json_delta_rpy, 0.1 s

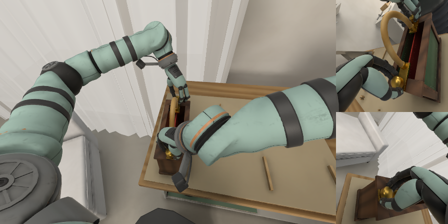R 300 138 168, 0 -1 -100, 34 94 -1, 25, tips 15 21 104, 21 58 105, 6 58 105. L 493 206 169, -1 0 -100, 36 93 0, 25, tips 11 -20 104, 21 -58 106, 5 -58 105. Base. Head 27 42. Camera 144 40 546, 56 34 -76, 45 -89 -7

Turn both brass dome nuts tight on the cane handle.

{"right": {"rotation": {"roll": 0.1, "pitch": 0.0, "yaw": 9.2}, "grip": 0.32}, "left": {"position": {"x": 0.4, "y": 0.0, "z": 0.2}, "rotation": {"roll": 0.2, "pitch": -0.1, "yaw": 9.2}, "grip": 0.35}}
